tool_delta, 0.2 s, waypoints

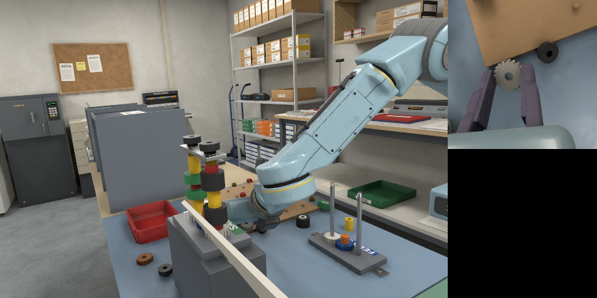R 41 292 594, -25 69 68, 95 5 29, 30. Camera 344, -2 22 98, 100 8 0

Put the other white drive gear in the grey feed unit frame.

R512551407500488497470
